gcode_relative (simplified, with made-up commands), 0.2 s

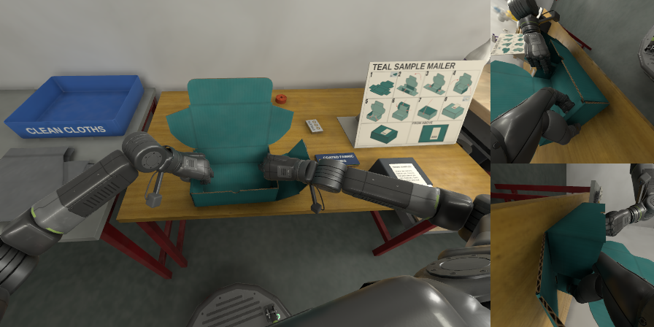R 473 -237 38, 81 -11 -58, 14 99 0, 0, tips 12 39 124, 24 52 126, 7 51 124, -10 43 56, -22 42 51. L 478 5 45, 36 8 -93, 15 98 14, 14, tips 16 -33 123, 23 -62 124, 6 -62 124, -11 -43 56, -22 -41 51. Base. Head -17 48. Camera 96 -25 572, 59 -20 -78, -30 -95 2

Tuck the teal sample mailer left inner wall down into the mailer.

T1 G91 G1 X-0.1 Y0.3 Z0.1
T2 G91 G1 X0.0 Y0.0 Z0.0 A0.0 B0.0 C0.0 S0.0
T2 M100 (thumb) -1.8 5.2 4.5
T2 M100 (index) 0.7 -3.3 1.4
T2 M100 (middle) 0.0 -2.3 2.3
